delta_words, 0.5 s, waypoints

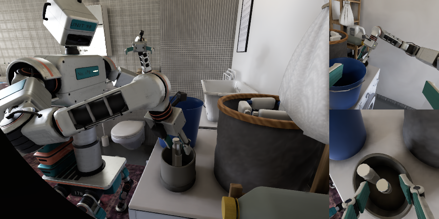R 43 307 506, 30 86 42, 82 0 -57, 61. L -154 -12 1046, 7 26 -96, -100 1 -7, 144. Camera 445, 0 32 95, 100 1 0

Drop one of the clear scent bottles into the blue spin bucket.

R down 4 tipaway 0 close 40 L right 0
